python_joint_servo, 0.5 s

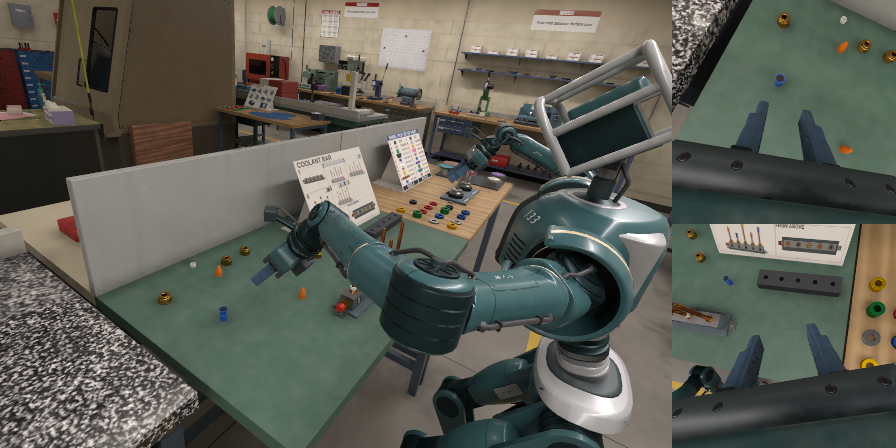R joints 83 100 -57 119 -78 74 2, 399 -405 265, 58 21 -79, 35 -94 1, 50. L joints 118 65 -121 108 -116 59 62, 559 350 160, 64 12 -76, 18 -98 0, 36. Torso joints 373. Base. Camera 115 829 586, 46 -78 -42, -83 -54 10
right.servo_j([1.452, 1.737, -1.003, 2.081, -1.356, 1.287, 0.034])
right.gripper.move(0.050)
left.servo_j([2.058, 1.126, -2.103, 1.887, -2.021, 1.025, 1.089])
left.gripper.move(0.036)
torso.move(0.373)
base.move(0.000, 0.000, 0.000)

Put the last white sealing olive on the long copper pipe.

base.move(0.092, -0.003, 0.000)
